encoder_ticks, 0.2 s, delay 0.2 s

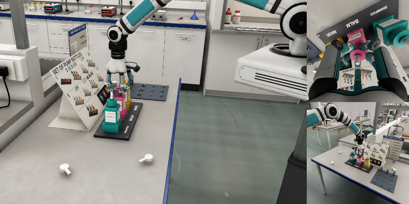R joints -18 63 68 0 48 -27, 694 209 145, 1 0 -100, 70 71 1, 35, tips 0 -25 146, 24 -8 146, 15 21 146, -15 21 146, -25 -8 146. Torso joints 868. Base. Camera -166 1035 633, 56 -71 -42, -77 -63 4
1841,2765,2822,2047,2598,1739,35,0,-25,146,24,-8,146,15,21,146,-15,21,146,-25,-8,146,868,0,0,2048

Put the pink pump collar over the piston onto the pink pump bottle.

1838,2769,2818,2041,2601,2299,20,0,-14,140,7,-1,137,5,7,138,-5,6,137,-9,-3,138,868,0,0,2048
